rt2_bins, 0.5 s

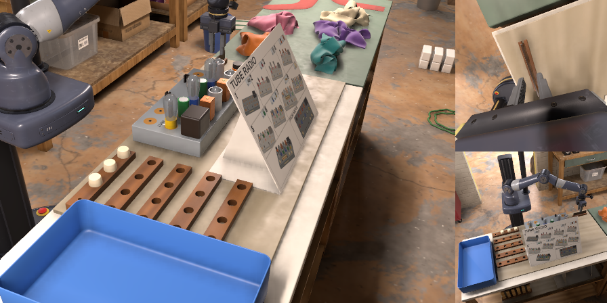R 328 610 87, 0 0 -100, 99 12 0, 26. Base. Camera 1073 -789 750, -36 74 -57, 89 46 4

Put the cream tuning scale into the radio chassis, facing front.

0 129 131 112 128 128 128 195 128 128 128
